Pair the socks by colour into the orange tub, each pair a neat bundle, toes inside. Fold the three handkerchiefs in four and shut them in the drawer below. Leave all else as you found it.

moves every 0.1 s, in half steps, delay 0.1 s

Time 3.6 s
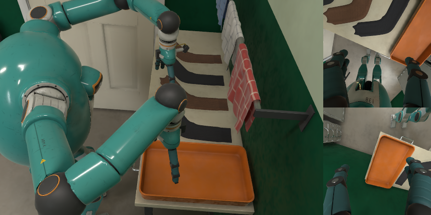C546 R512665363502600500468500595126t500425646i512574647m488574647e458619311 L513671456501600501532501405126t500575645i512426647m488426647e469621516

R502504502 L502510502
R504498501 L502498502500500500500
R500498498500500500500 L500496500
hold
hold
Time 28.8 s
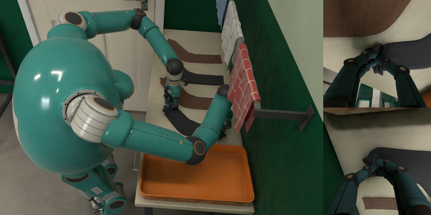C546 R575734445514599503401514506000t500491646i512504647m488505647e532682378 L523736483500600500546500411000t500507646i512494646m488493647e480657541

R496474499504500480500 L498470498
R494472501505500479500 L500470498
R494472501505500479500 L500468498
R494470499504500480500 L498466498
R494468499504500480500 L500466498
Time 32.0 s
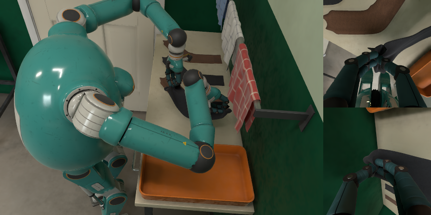C546 R573703451563577513422562510000t500491646i512503646m488505647e536673370 L523705487500600500547500411000t500507646i512494646m488493647e480639549

B511524502
B512527502
B514530502
B515533502
B515535503
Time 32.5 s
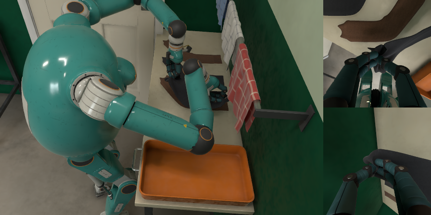C546 R574703469563577514422562510000t500491646i512503646m488505647e538673388 L523705505500600500547500412000t500507646i512494646m488493647e481639566

B516536503
B517536503
B517537503
B516537502
B516536502
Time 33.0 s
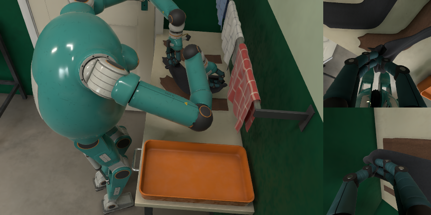C546 R575704493562577514422562509000t500491646i512503646m488505647e540673411 L524705528500600500548500412000t500507646i512494646m488493647e481639589

B516535503
B515534503
B514532502
B513529502
B512526502
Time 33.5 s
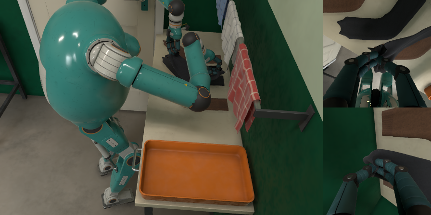C546 R576703516562577515422562508000t500491646i512503646m488505647e541673432 L524705551500600500549500413000t500507646i512494646m488493647e480639609

B511523502
B509519501
B507515501
B505511501
B503507501
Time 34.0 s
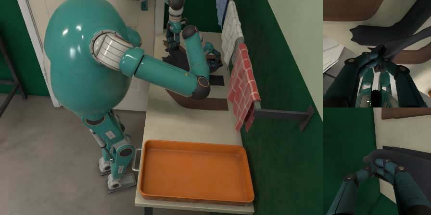C546 R576703526562577515422562508000t500491646i512503646m488505647e542673444 L524705561500600500549500413000t500507646i512494646m488493647e480639621

hold
hold
hold
hold
hold
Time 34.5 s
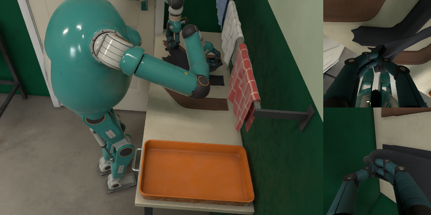C546 R576703527562577515422562508000t500491646i512503646m488505647e542673444 L524705561500600500549500413000t500507646i512494646m488493647e480639621

hold
hold
hold
R498506499499500502500 L496508499
R496514499498500506500 L490516497
R494522498496500509500 L486524498
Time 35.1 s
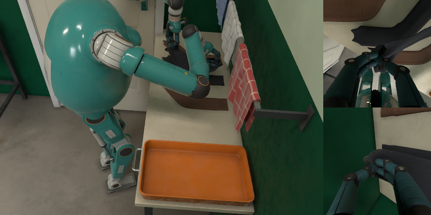C546 R576706527560579515420560507000t500491646i512503646m488505647e542673444 L523707561500600500549500413000t500507646i512494646m488493647e480640621

R495526497495500511500 L486528498500502500500
R497530497495500511500 L487532501
R498530499497502512500 L489532501
R500528500497502512500 L491530504500502500500
R500528500496500514500 L497530505
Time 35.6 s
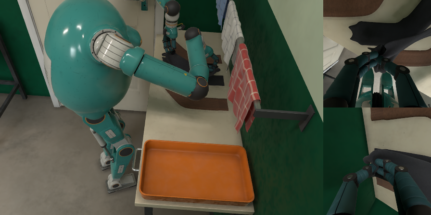C546 R575714526551585511414551506000t500491646i512503646m488505647e541675446 L520715561500600500548500412000t500507646i512494646m488493647e479645623

R503528503496500514500 L500530508
R506528508496500515500 L503530511
R511528513496500515500 L509528515
R514526518496500515500 L512528518
R513526520496500515500 L514526518
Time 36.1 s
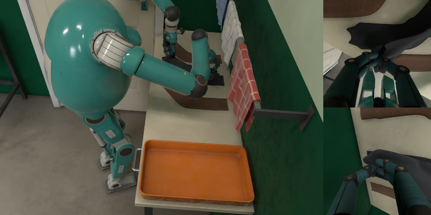C546 R577722529537592508407537504000t500491646i512503646m488505647e541677451 L522724565500600500548500412000t500507646i512494646m488493647e477649623

R513524520498500516500 L514526518
R514524518498500516500 L512526518
R512522516496500515500 L511524515
R512520516496500515500 L509520513
R511520515498500516500 L509520513
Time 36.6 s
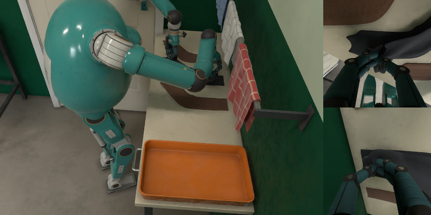C546 R580728534522597505402522503000t500491646i512503646m488505647e541676460 L525730570500600500548500412000t500507646i512494646m488493647e477652623

R511520513498500516500 L509520513
R512520511496500515500 L507520512
R510522511496500515500 L508520510
R508522510496500515500 L508522510
R506520508496500514500 L504522507
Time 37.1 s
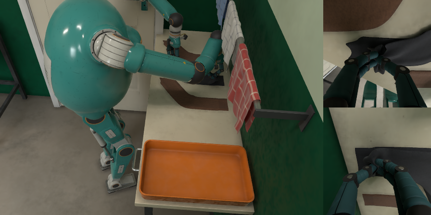C546 R582734537506600501400506503000t500491646i512503646m488505647e540675471 L527736573500600500548500412000t500507646i512494646m488493647e476655623

R507518506499500512500t500524487 L503520505
R505516505500500508500 L503516505
R501512502498500506500 L501512502
R500506500
hold
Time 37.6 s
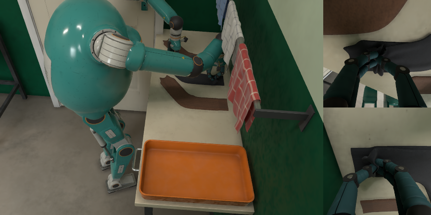C546 R582737538500600500400500503000t500492646i512503646m488505647e539673477 L527739573500600500548500412000t500507646i512494646m488493647e476658623

hold
hold
R504502501t500520489i500487493m500484492 L499502504t500480488i500513493m500515492
R506502500t500503496i500503498m500501497 L498502506t500498495i500498498m500499497
R506502500t500483500i500517500m500520500 L498502506t500518499i500482500m500483499
R506502500t500479500i500523500m500526499 L498502506t500521500i500475501m500476500
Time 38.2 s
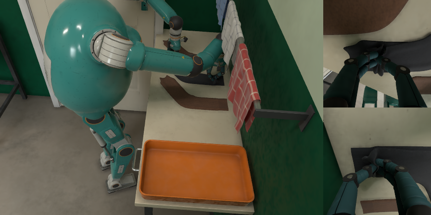C546 R583737538500600500400500503000t500491645i512506646m488507646e539673478 L527739574500600500548500412000t500508644i512493645m488492646e476658623

R506500500t500475501i500522501m500527500 L499500504t500526501i500476501m500477501
R504500501t500487500i500521500m500521499 L497498503t500514501i500487501m500487501
R504500501i500516500m500514499 L497500505i500494500m500493500
R506500500t500499500i500512499 L498500506t500501500i500498500m500496500
R506500500i500507500m500498501 L499500504m500498500
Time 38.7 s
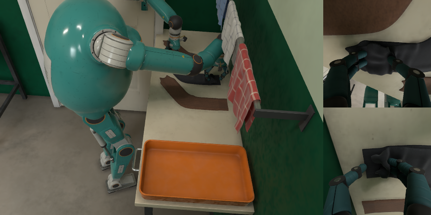C546 R585738538500600500400500503054t500466645i512535646m488539645e539672479 L526739575500600500548500412048t500533646i512468647m488468646e475657624

R506500500i500503500m500494501 L497500503
R506500500i500500501m500493501 L497500503
R506500500i500498500m500494500 L497500505
Ri500497500m500495500 L497500505m500500501
R504500501i500496500 L498502506m500501500
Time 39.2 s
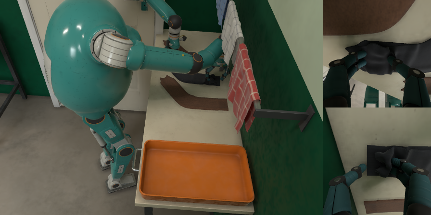C546 R586737538500600500400500503052t500466645i512538646m488533646e539672480 L526739577500600500548500412048t500533645i512468646m488467646e474657625

R506500500i500495501 L499502504
R506502500 L498500506
R506502502i500497500 L497500505
R506500502i500497500 L497500503
hold
